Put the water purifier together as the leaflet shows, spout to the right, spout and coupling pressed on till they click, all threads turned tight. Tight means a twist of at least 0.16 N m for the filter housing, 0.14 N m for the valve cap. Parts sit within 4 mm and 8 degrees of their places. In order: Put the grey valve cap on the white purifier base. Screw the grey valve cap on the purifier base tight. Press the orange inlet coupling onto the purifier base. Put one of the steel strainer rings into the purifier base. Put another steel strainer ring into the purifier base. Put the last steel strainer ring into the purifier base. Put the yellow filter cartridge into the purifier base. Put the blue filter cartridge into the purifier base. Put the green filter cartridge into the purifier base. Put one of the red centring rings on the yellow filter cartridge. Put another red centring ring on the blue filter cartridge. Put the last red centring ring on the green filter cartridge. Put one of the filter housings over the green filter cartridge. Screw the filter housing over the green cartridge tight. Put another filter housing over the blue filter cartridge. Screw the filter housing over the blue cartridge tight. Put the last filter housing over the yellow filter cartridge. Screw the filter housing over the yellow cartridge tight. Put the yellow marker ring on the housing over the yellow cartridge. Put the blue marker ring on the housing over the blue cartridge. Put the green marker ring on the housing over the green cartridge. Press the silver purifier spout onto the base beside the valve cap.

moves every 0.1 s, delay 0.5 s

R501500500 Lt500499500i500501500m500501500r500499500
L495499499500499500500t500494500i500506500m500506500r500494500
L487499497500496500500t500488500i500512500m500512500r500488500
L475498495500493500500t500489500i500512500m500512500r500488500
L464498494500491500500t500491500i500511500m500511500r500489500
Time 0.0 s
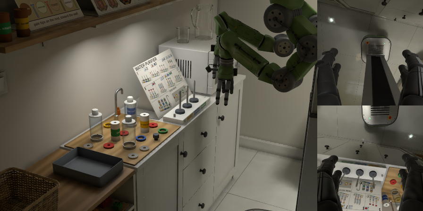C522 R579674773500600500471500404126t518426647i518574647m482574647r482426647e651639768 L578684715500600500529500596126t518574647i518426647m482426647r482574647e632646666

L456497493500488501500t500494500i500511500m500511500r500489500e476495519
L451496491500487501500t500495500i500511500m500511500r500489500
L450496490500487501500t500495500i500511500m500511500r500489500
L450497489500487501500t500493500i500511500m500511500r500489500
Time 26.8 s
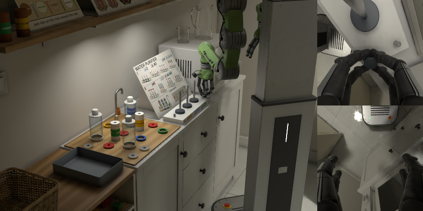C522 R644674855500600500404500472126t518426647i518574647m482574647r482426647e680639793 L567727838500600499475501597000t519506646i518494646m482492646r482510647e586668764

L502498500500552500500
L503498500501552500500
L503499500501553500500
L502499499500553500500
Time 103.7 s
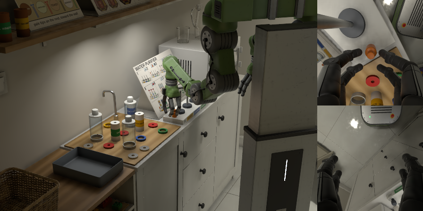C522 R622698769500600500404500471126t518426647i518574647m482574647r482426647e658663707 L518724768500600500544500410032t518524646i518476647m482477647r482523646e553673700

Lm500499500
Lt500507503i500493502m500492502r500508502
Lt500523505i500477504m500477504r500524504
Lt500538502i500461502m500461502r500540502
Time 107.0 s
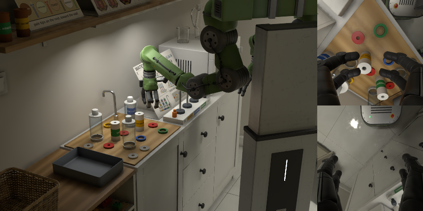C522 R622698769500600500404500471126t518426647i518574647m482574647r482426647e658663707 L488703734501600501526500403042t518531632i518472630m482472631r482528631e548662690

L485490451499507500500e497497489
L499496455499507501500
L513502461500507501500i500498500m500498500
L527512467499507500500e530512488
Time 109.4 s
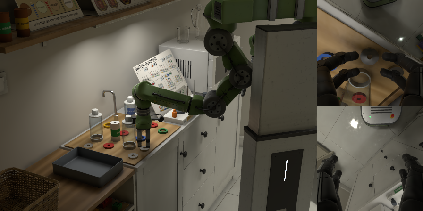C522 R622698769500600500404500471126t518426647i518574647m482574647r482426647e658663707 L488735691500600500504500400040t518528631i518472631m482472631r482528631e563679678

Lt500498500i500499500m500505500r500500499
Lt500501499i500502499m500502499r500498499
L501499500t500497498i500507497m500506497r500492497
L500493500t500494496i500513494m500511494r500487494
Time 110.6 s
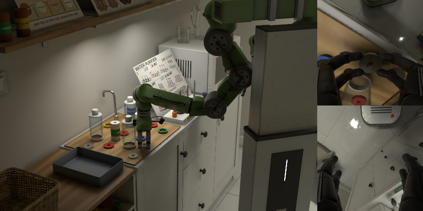C522 R622698769500600500404500471126t518426647i518574647m482574647r482426647e658663707 L488733691500600500504500400027t518522631i518479630m482480630r482521631e563679677

L503489498r500488495
L505478497
L505463497500501500500r500488494
L504452497t500493497i500512495m500511495r500487494
L499447498500501499500t500493496i500513494m500512494
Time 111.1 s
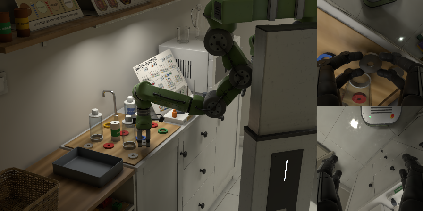C522 R622698769500600500404500471126t518426647i518574647m482574647r482426647e658663707 L488732691500600500504500400027t518522630i518479630m482480630r482521631e563678678

L492447501
L480453508
L471462516500499499500
L470476526500498500500
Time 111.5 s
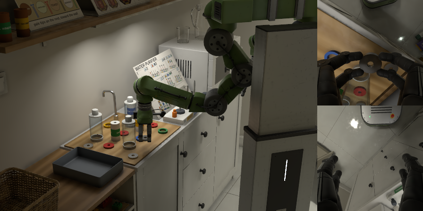C522 R622698769500600500404500471126t518426647i518574647m482574647r482426647e658663707 L489721690499600500503500400027t518522630i518479630m482480630r482521631e564673677

L475488535500497500500
L490498544500496500500
L505504550501495501500
L518507551501495501500e502506512
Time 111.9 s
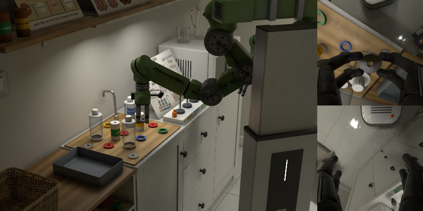C522 R622698769500600500404500471126t518426647i518574647m482574647r482426647e658663707 L482698693500600500503500400027t519522630i518479630m482480630r482521631e553661679

L526507550501495501500e507503511
L531506548501495501500e509502510
L533505547501495500500
L535502546501495500500e508502510
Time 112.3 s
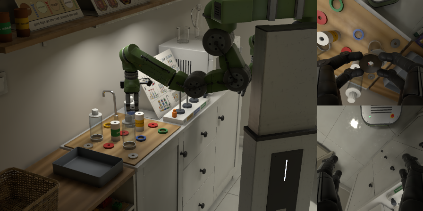C522 R622698769500600500404500471126t518426647i518574647m482574647r482426647e658663707 L475696708501600499508499400027t519522630i518479630m482480630r482521631e543660685

L536501544501496500500e507500511
L537500543501496500500e507499511
L538499542501495500500e506499513
L539499542501495499500e505498515
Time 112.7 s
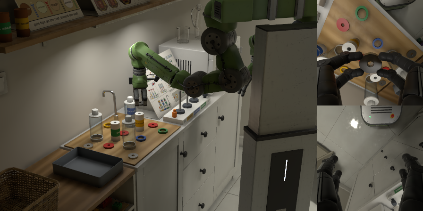C522 R622698769500600500404500471126t518426647i518574647m482574647r482426647e658663707 L487699733500600499516499401027t519522630i518479630m482480630r482521631e546661690

L539500542501496499500e505499518
L539501542501496500500e505498519
L539501541501496500500e505499521
L537501540502496499500e505500524
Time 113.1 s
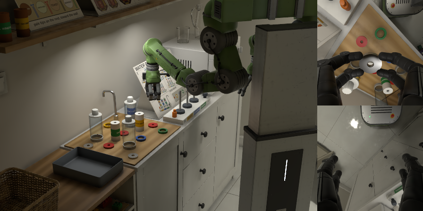C522 R622698769500600500404500471126t518426647i518574647m482574647r482426647e658663707 L502699752500600499523499403027t519522630i518479630m482480630r482521631e549660696

L535501537502496499500
L527501529501497500500
L518501519501498500500
L509500508
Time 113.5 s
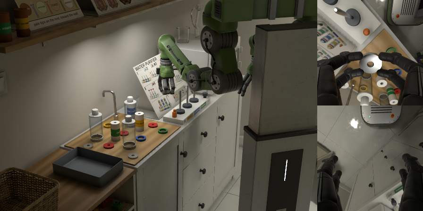C522 R622698769500600500404500471126t518426647i518574647m482574647r482426647e658663707 L516699768500600499528499404027t519522630i518479630m482480630r482521631e551658705

L503499501
hold
hold
hold
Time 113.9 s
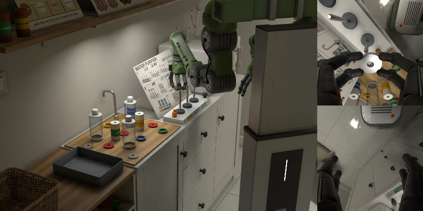C522 R622698769500600500404500471126t518426647i518574647m482574647r482426647e658663707 L529700784500600499533499406027t519522630i518479630m482480630r482521631e552658714

hold
L500506500
L500513499
L500515498
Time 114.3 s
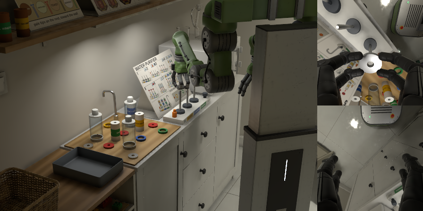C522 R622698769500600500404500471126t518426647i518574647m482574647r482426647e658663707 L530700784500600500533500406027t519522630i518479630m482480630r482521631e552659714

L500514499
L501520499
L501528499
L501535499
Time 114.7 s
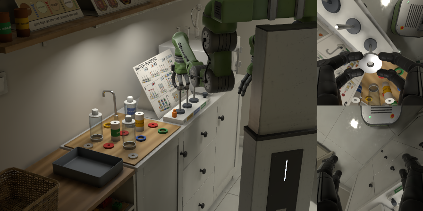C522 R622698769500600500404500471126t518426647i518574647m482574647r482426647e658663707 L530704784500600500533500406027t519522630i518479630m482480630r482521631e552661714

L500536499
L500529499
L500519499
L501508499
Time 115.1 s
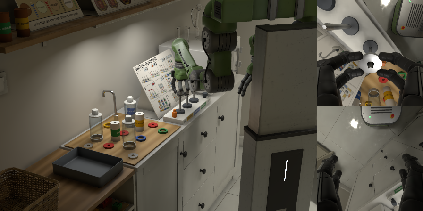C522 R622698769500600500404500471126t518426647i518574647m482574647r482426647e658663707 L530714784500600500533499406027t519522630i518479630m482480630r482521631e553666713

L501502499t500493497r501486493
hold
hold
Lt500497499i500507497m500506497r500493497
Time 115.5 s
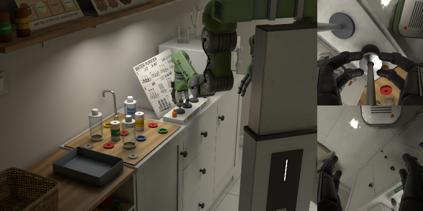C522 R622698769500600500404500471126t518426647i518574647m482574647r482426647e658663707 L530725784500600500533499406027t519522630i518479630m482480630r482521631e553672712

Lt499500500i500501500m500501500r500499500
Lt500501500i500499500m500499500r500501500
Lt500502500i500498500m500498500r500502500
Lt500503500i500497500m500497500r500503500
Lt500503500i500497500m500497500r500503500
Lt500505500i500494500m500493500r500506500
hold
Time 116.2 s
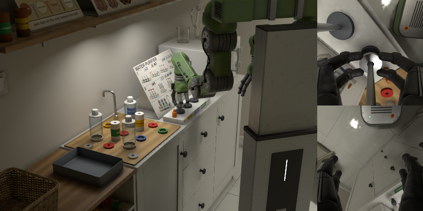C522 R622698769500600500404500471126t518426647i518574647m482574647r482426647e658663707 L530725784500600500533500406028t518523631i518479631m482480631r482522631e553672711

Lt500502500r500503500
hold
hold
hold
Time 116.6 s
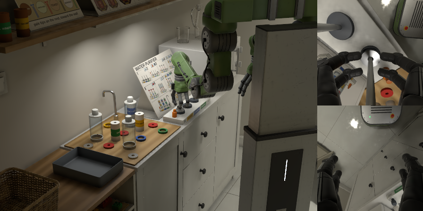C522 R622698769500600500404500471126t518426647i518574647m482574647r482426647e658663707 L530725784500600500533500406036t518527631i518475631m482476631r482526631e553672712

L499495499
L498486498
L490478494500497500500
L477475488500494500500
L466477480500491500500
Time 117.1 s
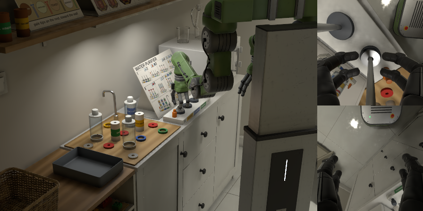C522 R622698769500600500404500471126t518426647i518574647m482574647r482426647e658663707 L530725784500600500533500406041t518529631i518471631m482472631r482529631e553672712

L459480473500490500500
L458484467499489500500e489491486
L461486462499489500500
L464487457499490501500
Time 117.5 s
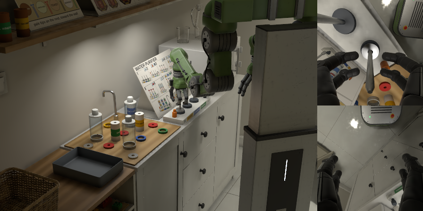C522 R622698769500600500404500471126t518426647i518574647m482574647r482426647e658663707 L525718782500600500537500407041t518529631i518471631m482472631r482529631e551670711

L468488454499490501500
L470488453499490500500
L472488452499491500500
L472488451499491500500
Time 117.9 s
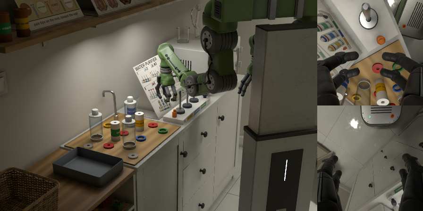C522 R622698769500600500404500472126t518426647i518574647m482574647r482426647e658663707 L508710768501600501551500414041t518529631i518471631m482472631r482529631e547666704

L472488451499491500500
L472489452499491501500
L473489452499491501500
L473489451499491500500
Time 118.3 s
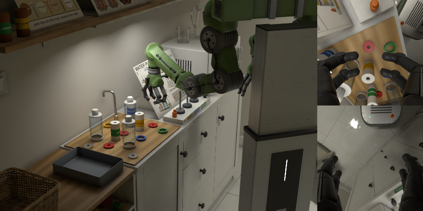C522 R622698769500600500404500471126t518426647i518574647m482574647r482426647e658663707 L493704746501600501564500423041t518529631i518471631m482472631r482529631e546665695

L473491450499491500500
L474492450499491500500
L475494449499491500500
L477497447499491501500
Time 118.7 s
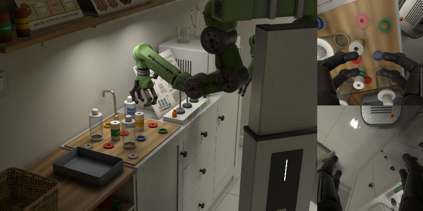C522 R622698769500600500404500471126t518426647i518574647m482574647r482426647e658663707 L483700728500600501573501432041t518529631i518471631m482472631r482529631e545662689

L479502447499491501500
L483509448499492501500
Re500501500 L490518451499493500500e499504488
L499528457499494500500
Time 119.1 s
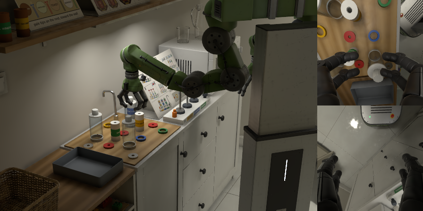C522 R622698769500600500404500471126t518426647i518574647m482574647r482426647e658663707 L471697703501600501583500444041t518529631i518471631m482472631r482529631e541659684

L510538467499496501500
L518544477499498501500
L523545486
L522538493
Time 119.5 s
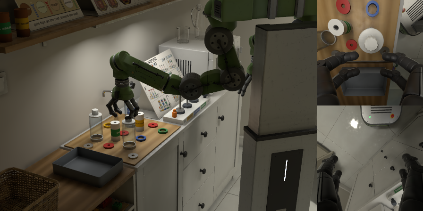C522 R622698769500600500404500471126t518426647i518574647m482574647r482426647e658663707 L465703682501600501588500453041t518529631i518471631m482472631r482529631e538660679

L518527497500501500500
L511515499
hold
L501501500
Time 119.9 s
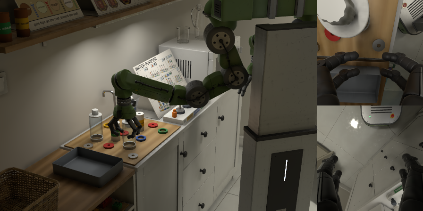C522 R622698769500600500404500471126t518426647i518574647m482574647r482426647e658663707 L471719673501600501590500456041t518529631i518471631m482472631r482529631e547669677

hold
hold
L501506500
L501514500
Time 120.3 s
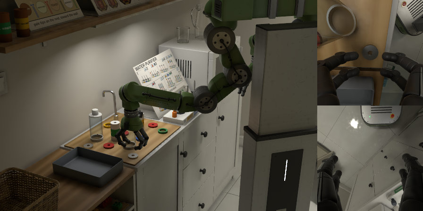C522 R622698769500600500404500471126t518426647i518574647m482574647r482426647e658663707 L476727673501600501589500455041t518529631i518471631m482472631r482529631e552673677

L501521500500500501500
L501524499t500495500i500503500m500503500r500497500
L502521500t500492500i500505500m500505500r500495500
L501514500t500494500i500505500m500505500r500494500
L501507500i500505500m500505500r500495500
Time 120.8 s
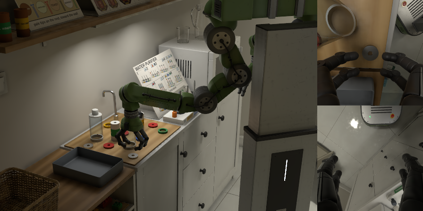C522 R622698769500600500404500471126t518426647i518574647m482574647r482426647e658663707 L476729673501600500589499455041t518529631i518471631m482472631r482529631e552674677

Li500505500m500505500r500494500
Lt500499500i500505500m500505500
Lt500498500i500502500m500501500r500495500
Lt500500499i500503498m500503498r500497498
